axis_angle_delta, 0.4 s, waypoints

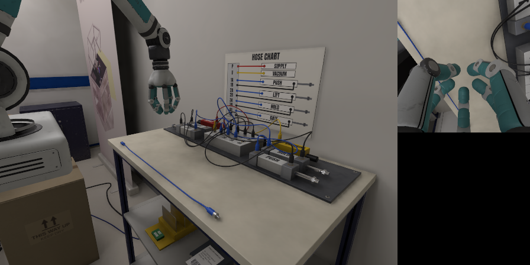R 523 159 163, 2 -4 -100, 26 -96 5, 28, tips 0 -22 146, 21 -7 147, 12 18 146, -13 18 146, -21 -7 146. Base. Camera 130 -552 324, 59 75 -30, 79 -62 -1

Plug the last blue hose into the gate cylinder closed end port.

position: -11.4 11.6 -4.1; rotation: 0.69 0.13 -0.71 17.5; index: 0.0 0.0 0.0; middle: 0.0 0.1 0.0; ring: 0.0 0.0 0.0; little: 0.0 0.0 0.0
base: 0.0 0.0 0.0
